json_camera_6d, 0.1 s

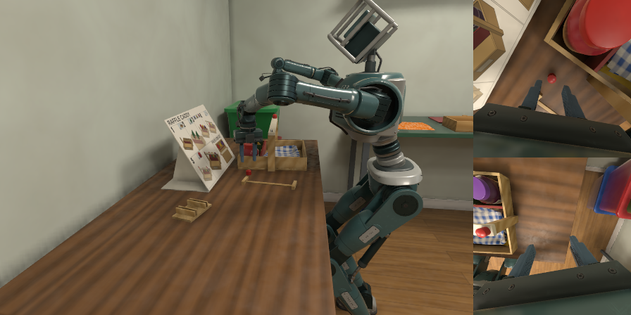R 223 -305 1692, 2 96 29, -12 -29 95, 68. L 48 4 1259, 2 95 30, 98 -8 18, 40. Base. Camera 1248, -3 -95 -30
{"right": {"position": [0.223, -0.305, 1.692], "rotation": [-0.992, 0.050, -0.112, -0.122, -0.288, 0.950], "gripper": 0.068}, "left": {"position": [0.048, 0.004, 1.259], "rotation": [-0.197, -0.293, 0.936, 0.980, -0.082, 0.181], "gripper": 0.040}, "base": [0.000, 0.000, 0.000]}

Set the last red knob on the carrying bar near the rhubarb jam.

{"right": {"position": [0.222, -0.305, 1.692], "rotation": [-0.992, 0.051, -0.112, -0.122, -0.288, 0.950], "gripper": 0.068}, "left": {"position": [0.049, 0.042, 1.268], "rotation": [-0.197, -0.291, 0.936, 0.980, -0.083, 0.181], "gripper": 0.040}, "base": [0.000, 0.000, 0.000]}
